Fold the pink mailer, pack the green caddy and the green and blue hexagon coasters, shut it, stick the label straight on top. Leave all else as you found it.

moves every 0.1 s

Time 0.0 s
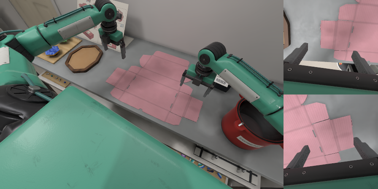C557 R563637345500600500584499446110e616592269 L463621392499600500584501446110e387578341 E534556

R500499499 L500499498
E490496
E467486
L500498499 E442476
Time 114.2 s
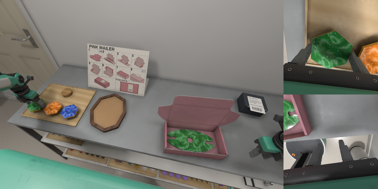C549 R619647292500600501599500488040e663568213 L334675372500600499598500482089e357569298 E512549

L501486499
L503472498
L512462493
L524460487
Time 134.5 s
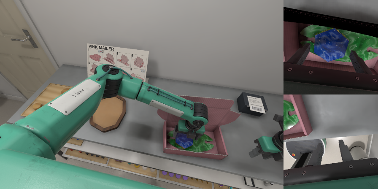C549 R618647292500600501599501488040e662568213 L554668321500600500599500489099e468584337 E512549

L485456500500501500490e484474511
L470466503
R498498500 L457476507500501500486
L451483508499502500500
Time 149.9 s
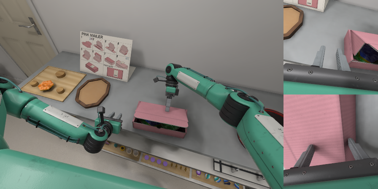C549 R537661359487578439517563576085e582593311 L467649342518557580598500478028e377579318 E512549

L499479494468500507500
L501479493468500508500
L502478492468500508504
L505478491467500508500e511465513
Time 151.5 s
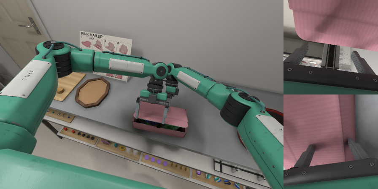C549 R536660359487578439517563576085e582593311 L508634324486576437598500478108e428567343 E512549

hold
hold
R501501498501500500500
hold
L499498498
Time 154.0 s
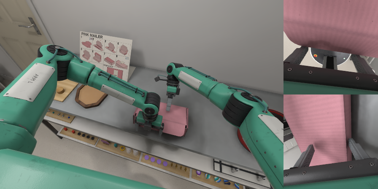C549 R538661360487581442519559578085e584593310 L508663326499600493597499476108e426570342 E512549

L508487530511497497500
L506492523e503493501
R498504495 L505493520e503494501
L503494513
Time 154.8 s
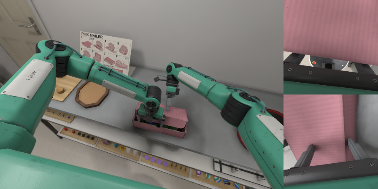C549 R537660360487579440517562577084e582593311 L510661335500600500597500477108e427566343 E512549

R499506495507500498500 L501494503507498498500
R499506495509500498500 L501495502512499497500
R499504495509499498497 L500498499517499496500
R499505495511499497500 L499499496518499496500
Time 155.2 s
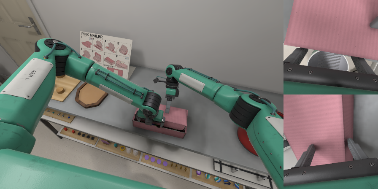C549 R537662359490586451519550584082e590593309 L510660335505598518597500477108e427565343 E512549

R499505495513500497500 L499498493516499496500
R499505495513500497500 L498495491510498497500e505500500
R499505496512500498500 L498492491e501495501
R500505497512500498500 L497491490501499500500
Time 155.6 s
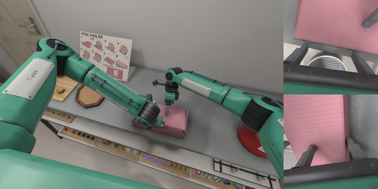C549 R536664358493594468521533592081e598593306 L509658332508595530598499478108e428565343 E512549

R500505498511500497496e511497496 L497491488
R501505498511500497500 L498489489498500501500
R501505499512500497500 L498487490496500501500
R501505499512500497500 L498486491496500501500
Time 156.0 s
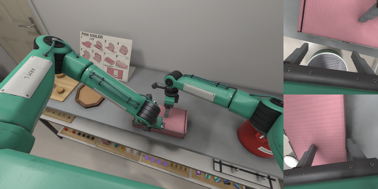C549 R536666358496599484522517596077e604592304 L508654328507596526598499478108e427563344 E512549

R500504499511499497500 L498487491496500501500
R500504498507499498500 L499492494497500501500
hold
hold
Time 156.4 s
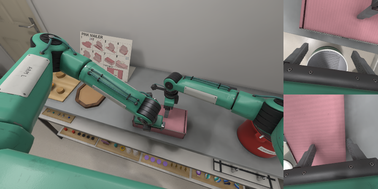C549 R536665358498600491521510597077e606591304 L508651326506597523598499478108e426561344 E512549

hold
R502485499 L493498508499515502482
R506466501503501499494e504494501 L487496517498530505464e481479497
R520463505508502498500e522478496 L484495521497536506500e480474496
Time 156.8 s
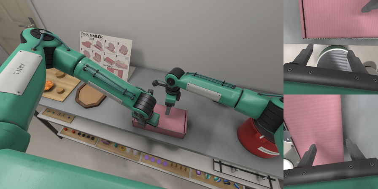C549 R538657358499600493522507597071e608590303 L504651331508598519588503452074e422557343 E512549

R536476505512503496491e533476489 L485495519497536506469e483477496
R549485506515504495500e537483482 L485495519497536506500e484480496
R552492507516504495494e536490476 L485495520498536506482e486482495
R553495507516504495500e535491474 L484496519498536505500e489485495
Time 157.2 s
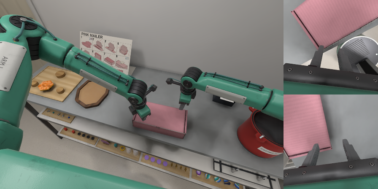C549 R558652362506599515527484595059e623582296 L497649339508599511550505414036e415548341 E512549

R552494507516504495494 L484496519497536506483
R551493506516504494500 L483495520497536506500
R552493506516504494494 L483495520497536506482
R552493506516504495500 L483495520497536506500
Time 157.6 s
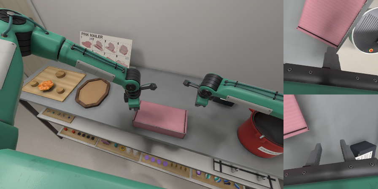C549 R581649365515592537530460587047e637579283 L491647348504600502499502400000e411543339 E512549

R552494507516504495495 L485496518498534505500e498497499
R552497508516504493500 L490497511499521503500
R551501510515505492500 L496499503500508501500
R549506513514505491500e507505487
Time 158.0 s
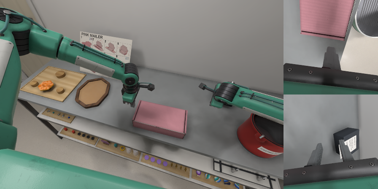C549 R606649371528577557530436571042e646580270 L487646352501600500473500404000e409542339 E512549

R547512516513506490500
R544517518512506489500
R539519518510506490500
R524512511506504493500
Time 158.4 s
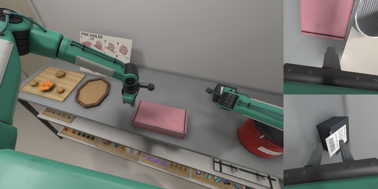C549 R621656377542565564526424560042e645584270 L487646352501600500473500404000e409542338 E512549

hold
R499499499
hold
hold
hold
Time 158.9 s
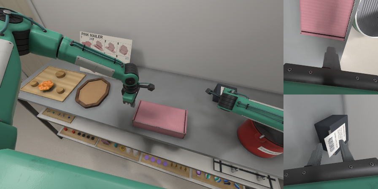C549 R622656378543564564525423559042e645585270 L487646352501600500473500404000e409542339 E512549

R499498499
R498497499
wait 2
R499499499
hold
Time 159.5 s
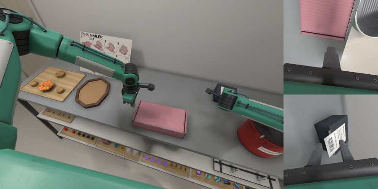C549 R621656378543564564525423559042e645585270 L487646352501600500473500404000e409542339 E512549

R503503502
R510511509
R514517513500499500500
R512516513
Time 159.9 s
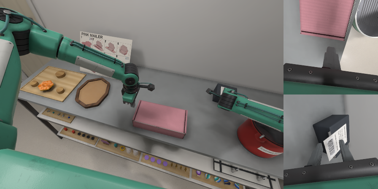C549 R625661381543564564525423559042e643587272 L487646352501600500473500404000e409542339 E512549

R508507509500500500484
R502495503
R499488498500500500469e501493502
R500487500
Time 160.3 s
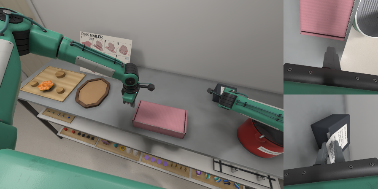C549 R627661383543564564525424559005e643587273 L487646352501600500473500404000e410542339 E512549

R501492502
hold
hold
hold
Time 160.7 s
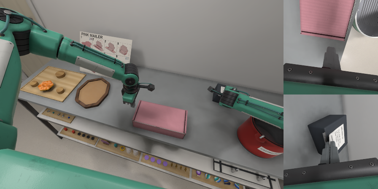C549 R627659384542564564525424560000e643586272 L487647352501600500473500404000e409543338 E512549

hold
hold
hold
hold
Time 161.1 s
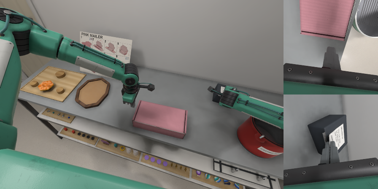C549 R627659384542564564525424560000e643586273 L487647352501600500473500404000e409543339 E512549

hold
R500498498
hold
hold
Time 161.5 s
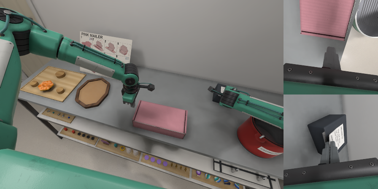C549 R627659384542564564525424560000e643586272 L487647352501600500473500404000e409543338 E512549

hold
hold
R497487493
R495475484
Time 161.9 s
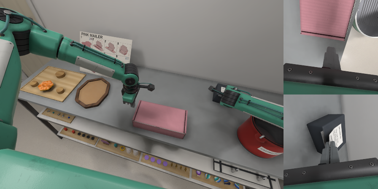C549 R627656382542564564525424560000e644585271 L487647352501600500473500404000e409543338 E512549

R492470473
R489471466 L499498498
R483474462e513489481
R475478462500499500500e510490485 L500500503
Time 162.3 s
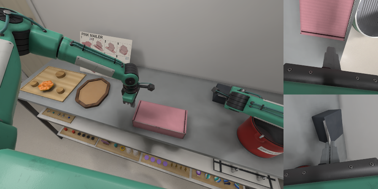C549 R621644368542564564525424560000e650579263 L487646352501600500473500404000e409542339 E512549

R463485470e502497498 L504502518
R453492479500499500500e493505512 L509504534
R447497488500498500500e486510522 L511505542
R444499492500498500500e482512528 L511504540500500500500
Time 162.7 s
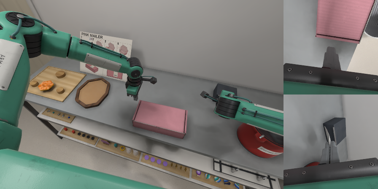C549 R601641359540564566523424560000e649580265 L491648367500600500473500404000e414546340 E512549

R444500493500498500500e478513531 L506502524
R444499492500498500500e476514531 L501500508
R445498492500498500500e474513531
R445499492500498500500 L499499498
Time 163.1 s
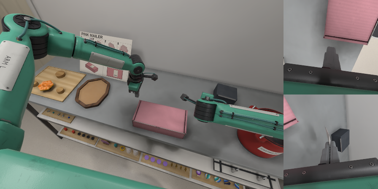C549 R578641356538564567521424561000e640585278 L492649371500600500473500404000e417547342 E512549

R445500493500498500500
R446500493500498500500
R446499493500498500500e464513529
R446499492500498500500e461511529
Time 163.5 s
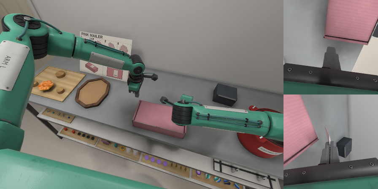C549 R555641353536564568520424561000e625592290 L492649371500600500473500404000e417547341 E512549

R445499492500498500500e459511527
R445499492500498500500
R446500492500498500500
R450500493500498500500
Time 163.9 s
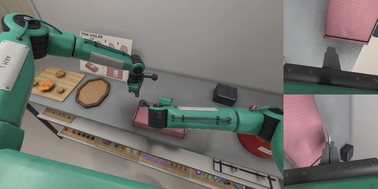C549 R532642350535564569517424562000e606597300 L492649371501600500473500404000e418547341 E512549

R468499495
hold
hold
R502499499
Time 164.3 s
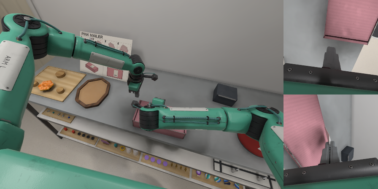C549 R526641349534564569517424562000e599599303 L492649371501600500473500404000e418547341 E512549

hold
hold
R501507501 L519499496
R502514501 L538500493
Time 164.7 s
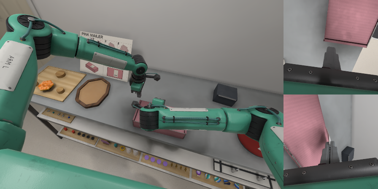C549 R527644350534564569517423562000e600600303 L498649370501600500473500404000e421548342 E512549

R502515497 L544501490e540507507
R500513493 L541502488e538505505
R497513490 L539503486e535505503
R496514489 L538504484e535508502
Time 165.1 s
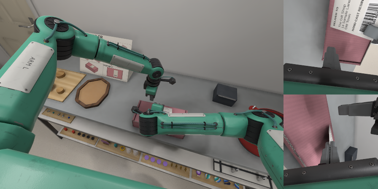C549 R525650347534564569517423562000e598603301 L515651366500600500473500404000e435550344 E512549

R497515489 L538507483e536512501
R498517490 L537511482e534512499
R498521490e497509496 L531518483
R498521491 L522522487
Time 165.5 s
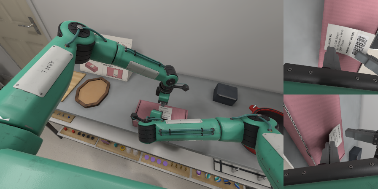C549 R525658343534564569517423562000e597608299 L529657360500600500473500404000e449554344 E512549

R498512495 L512519492
L503516495
L499512498
R499498499500499500514 L499511499
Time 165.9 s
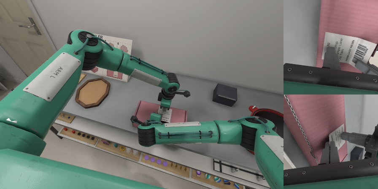C549 R525661343534564569517423562000e596609298 L531664358500600500473500404000e454559344 E512549

R499496501 L499507498
R500494501
R498490495
R496488487
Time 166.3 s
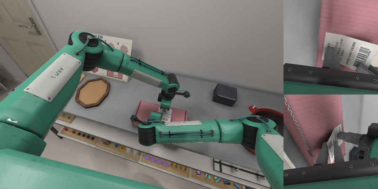C549 R524658342534564569516423562014e597608299 L531664358500600500473500404000e454560344 E512549

R494486481
R496485479500500501500 L499503500500500500510
R507485479497498504500 L499499498500500500509
R518485479494495507500e535489490 L498495496500500500514
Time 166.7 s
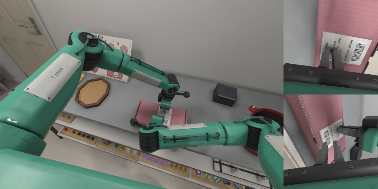C549 R527651332527569568518427566014e604607296 L531664357500600500474500404013e454559344 E512549

R525484478493494508500 L499490495
R523484478494494508500 L499488495
R514489486496496505500 L499492496
R504496495 L499496498
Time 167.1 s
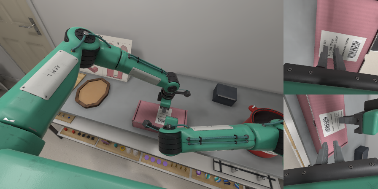C549 R533647326518574564520433572014e614603292 L530661356500600500473500404014e452557344 E512549

hold
hold
hold
R500499498
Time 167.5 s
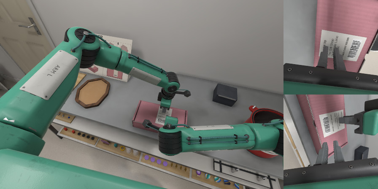C549 R533647326518575564520433572014e615603292 L530661356500600500473500404014e452557344 E512549

hold
hold
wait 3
R500500500
hold
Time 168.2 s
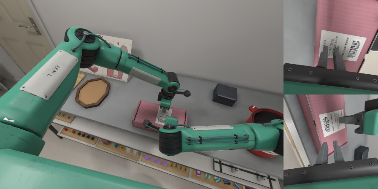C549 R533647326518574564520433572014e615603292 L530660356500600500473500404014e452557344 E512549

hold
hold
R522496495495500502524 L495500483500500500510
R545493491489500503540e549477472 L491501469500500500514
R556490489487500504540e557469463 L492504469
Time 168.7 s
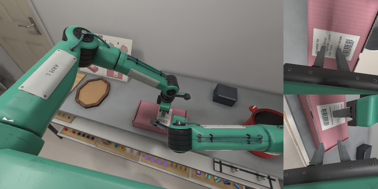C549 R542646325517580558521440577044e626599286 L529661350500600500473500404028e451556344 E512549

R555490489487500504540e553469459 L494507479
R554491490487500504523e548468456 L496510489
R554490491486500503527 L498510497
R554490490486500503500 L499506499
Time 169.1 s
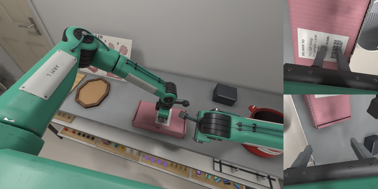C549 R566642321512591541524457587107e646585268 L527664344500600500473500404027e451557344 E512549

R550490490488500504500
R531494494492500502500
hold
hold
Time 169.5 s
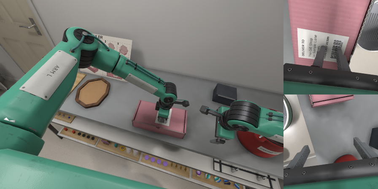C549 R580639319508595530525469592110e654578256 L527664345500600501474501404028e450557345 E512549

R498499500500500500500
hold
hold
L495482500499500500503e495486500
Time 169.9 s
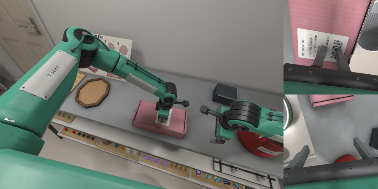C549 R580639319508595530525469592110e654578255 L527664345500600501474501404028e451557345 E512549

Re499499502 L489463501499500500518
L474462504
L459474506500500499516
L450484508
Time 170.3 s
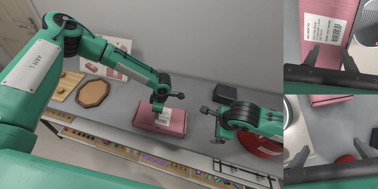C549 R579639319508595530525469592110e654577255 L517652346501600500474500404062e438546344 E512549

L449485510500500500516
L449486510e456489493
L450486509500500501516e455488490
L450486509
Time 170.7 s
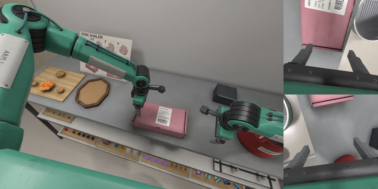C549 R580639319508595530525469592110e654577255 L496645350501600500474500404094e418541341 E512549

L449486509500500501516e448504485
L448486509
L452488509
L470492505
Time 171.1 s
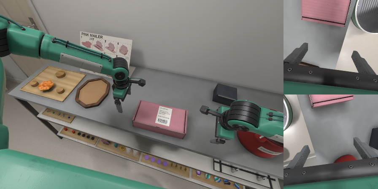C549 R580639319508595530525469592110e655577255 L474639354501600500474500404110e394541332 E512549

hold
hold
hold
hold
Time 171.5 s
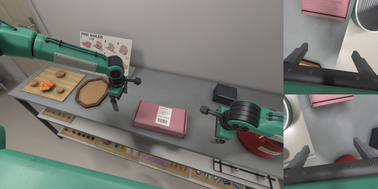C549 R580639319508595529525469592110e654577255 L472639354500600500473500404110e394541332 E512549

hold
hold
hold
hold
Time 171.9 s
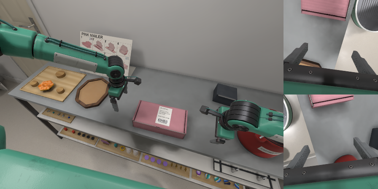C549 R580639319508595530525469592110e655577255 L473639354500600500474500404110e394541332 E512549

hold
hold
L499499499
hold
